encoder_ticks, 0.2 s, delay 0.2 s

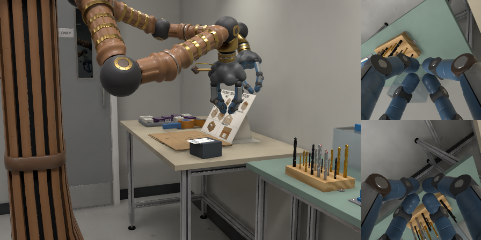R joints 88 43 -90 123 59 -97 13, 546 -317 292, 16 29 -94, 94 25 23, 14, tips 0 -17 179, 16 0 178, 0 17 179, -16 0 179. L joints 26 72 -86 75 84 -68 -30, 810 -11 331, 8 -40 -91, -22 89 -41, 14, tips 0 17 179, 17 0 179, 0 -17 179, -17 0 179. Torso joints 634. Base. Camera -12 -1560 467, 29 94 -16, 96 -30 0
3048,2534,1021,3449,2715,941,2192,14,0,-17,179,16,0,178,0,17,179,-16,0,179,2341,2865,1066,2903,3003,1275,1707,14,0,17,179,17,0,179,0,-17,179,-17,0,179,634,0,0,2048

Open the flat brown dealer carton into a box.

3033,2534,1024,3445,2712,940,2200,14,0,-17,179,17,0,179,0,17,179,-17,0,179,2342,2863,1068,2892,3006,1274,1699,14,0,17,179,16,0,178,0,-17,178,-16,0,178,634,25,24,2098
